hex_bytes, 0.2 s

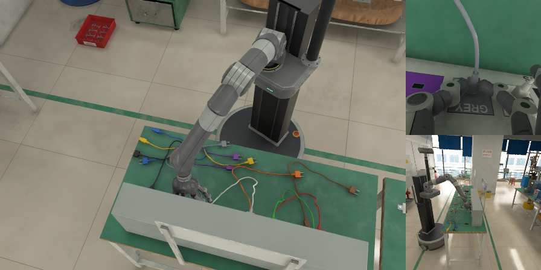R -146 1601 547, 2 94 -34, 99 -5 -9, 15, tips 0 -20 175, 30 96 176, 0 18 177, -30 95 176. Base. Camera 2471, -4 87 49, 100 5 0

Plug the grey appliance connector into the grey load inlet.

800800800800800800FFF80083B7D68008008008007A87A6800800800800800800
